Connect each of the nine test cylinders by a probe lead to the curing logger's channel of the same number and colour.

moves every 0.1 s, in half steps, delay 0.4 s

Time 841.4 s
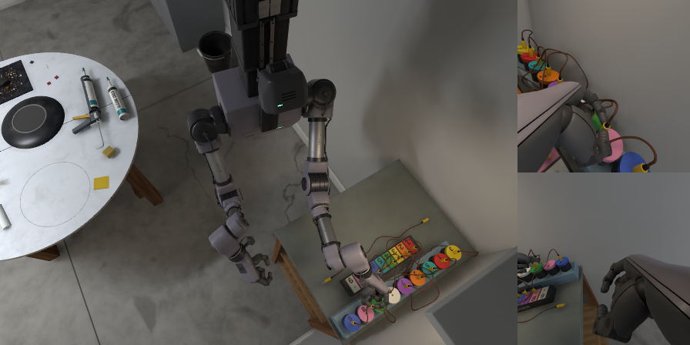C567 R512792276570570514507512401009t516530608i522563609m505543574r489540566l473538560e472815349 L602804243487565425401485505000t514464609i522444611m505454563r488457556l472460551e559789355

L489502494
L489502496
L492502499
L496500499
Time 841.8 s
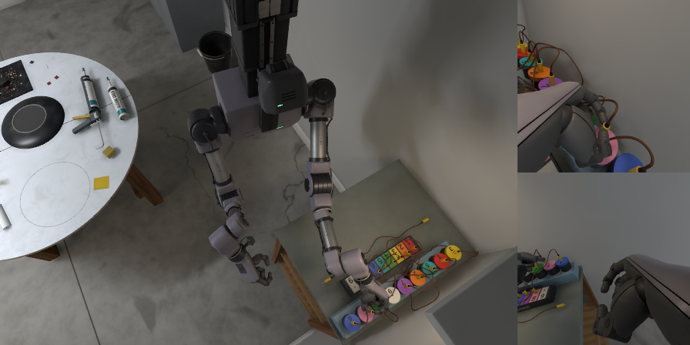C567 R512792276570570514507512401009t516530608i522563609m505543574r489540566l473538560e472815349 L601807239487565425401485505000t514464609i522444611m505454563r488457556l472460551e560787353

L498500499
L498502499
L498504499
L500506500
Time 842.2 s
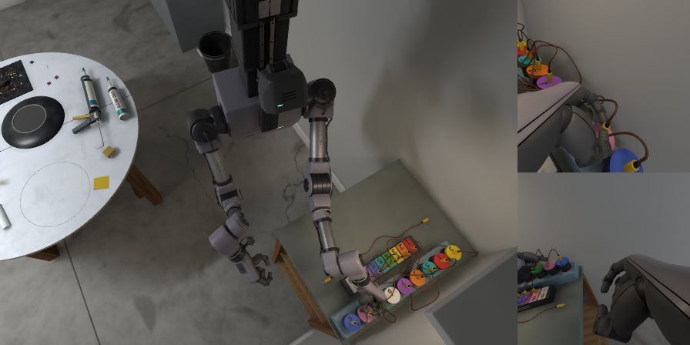C567 R512792276570570514507512401009t516530608i522563609m505543574r489540566l473538560e472815349 L600807239487565425401485505000t514464609i522444611m505454563r488457556l472460551e559786353

L500506500
L499508502
hold
L500504500t502490496i499510494
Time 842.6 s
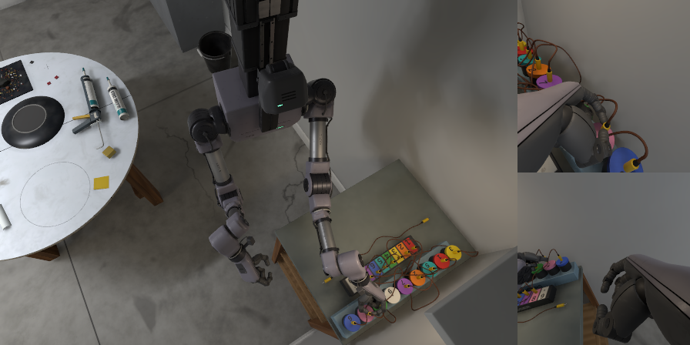C567 R512792276570570514507512401009t516530608i522563609m505543574r489540566l473538560e472815349 L600807239487565425401485505000t514464609i522444611m505454563r488457556l472460551e559786353

L500502500t502489495i499511493
Lt503487494i499513492
Lt503485493i499514491
Lt504484491i499516489
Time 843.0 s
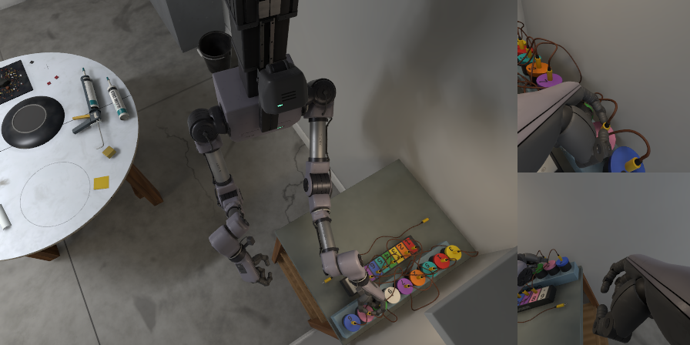C567 R512792276570570514507512401009t516530608i522563609m505543574r489540566l473538560e472815349 L600808239487565425401485505000t514464609i522444611m505454563r488457556l472460551e559787353

Lt504482490i499517488
hold
hold
hold
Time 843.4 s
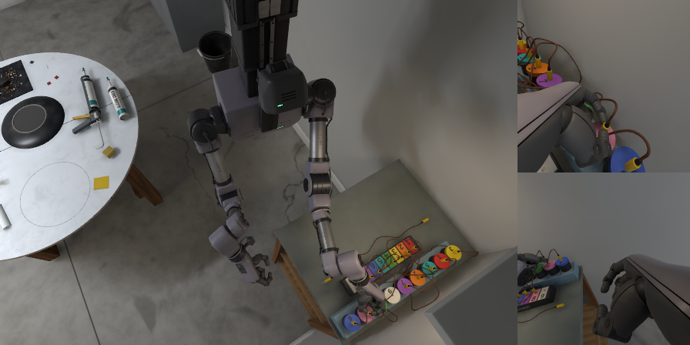C567 R512792276570570514507512401009t516530608i522563609m505543574r489540566l473538560e472815349 L600808239487565425401485505000t514464609i522444611m505454563r488457556l472460551e559787353

hold
hold
hold
hold
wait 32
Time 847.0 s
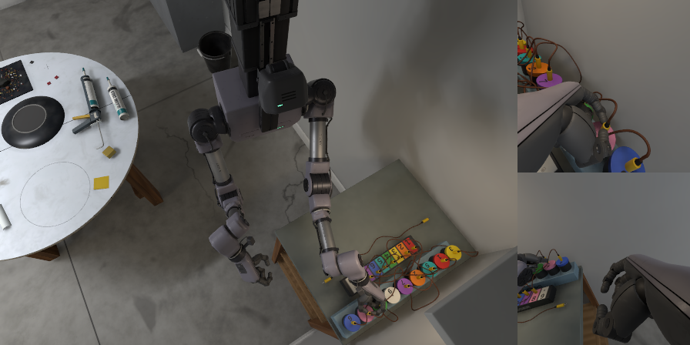C567 R512792276570570514507512401009t516530608i522563609m505543574r489540566l473538560e472815349 L600808239487565425401485505000t514464609i522444611m505454563r488457556l472460551e559787353

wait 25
Lt505476485i498523482m500501500
L500506500t505475484
L499508502t506473482i498525479
L499512502
L499514502
L499514504
L499514504
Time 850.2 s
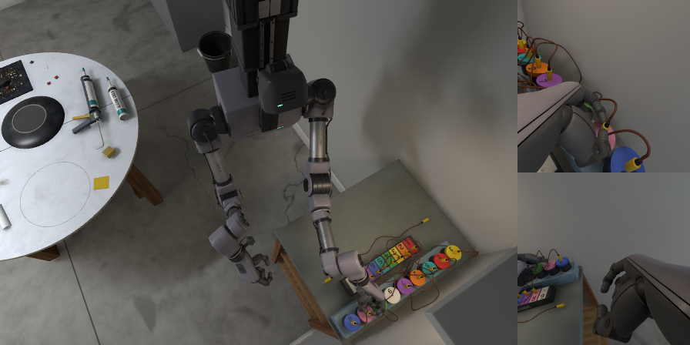C567 R512792276570570514507512401009t516530608i522563609m505543574r489540566l473538560e472815349 L600808239487565425401485505000t514464609i522444611m505455563r488457556l472460551e559787353

L499514502
L499514502
L499516504
L499520504
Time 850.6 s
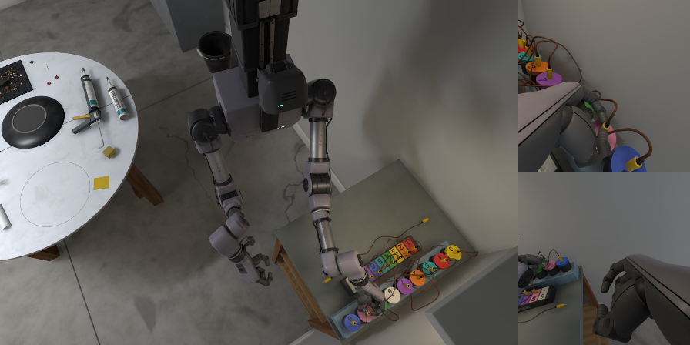C567 R512792276570570514507512401009t516530608i522563609m505543574r489540566l473538560e472815349 L600809239487565425401485505000t513464609i522444611m505455563r488457556l472460551e559788354

L497522503
L498524506
L496526505
L496524505
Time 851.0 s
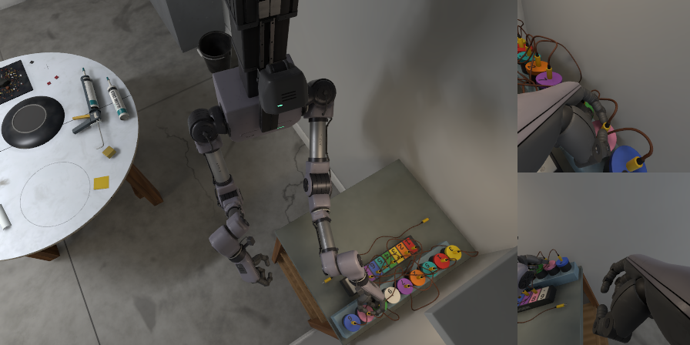C567 R512792275570570514507512401009t516530608i522563609m505543574r489540566l473538560e472815349 L600810239487565425401485505000t513464609i522444611m505455563r488457556l472460551e559788354

L496522505t508472481i498526479
L496522505
hold
L497520503
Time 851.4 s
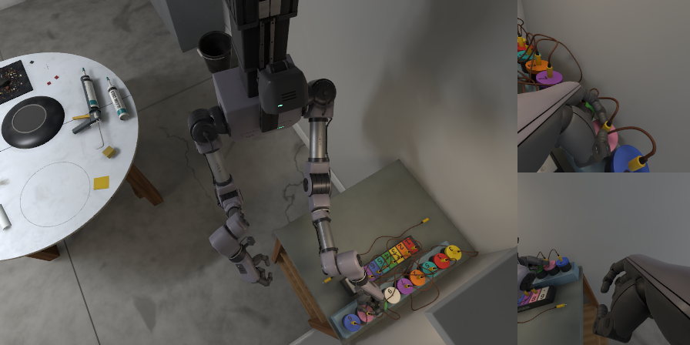C567 R512792275570570514507512401009t516530608i522563609m505543574r489540566l473538560e472815349 L600811239487565425401486505000t513464609i522444610m505455563r488457556l472460551e559788354

hold
L497518503
hold
hold
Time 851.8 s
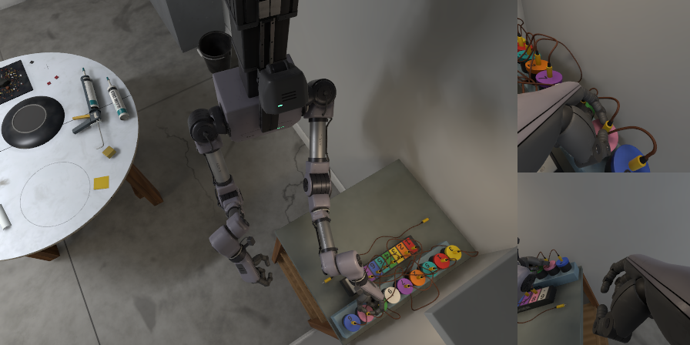C567 R512792275570570514507512401009t516530608i522563609m505543574r489540566l473538560e472815349 L600811239487565425401486505000t513464609i522444610m505455563r488457556l472460551e559788354

L497510501t507474482i498523481m500500501r500500501l500500501
L499504502t505485491i499513491m500501505r500502504l500501504
L500502500t503499498i500500498m500499507r500502508l501502506
L502498501502500501500t503505499i501494499m500501509r500501507l500501506
L501490498504500501500i501493499m500501507r500501506l500501505
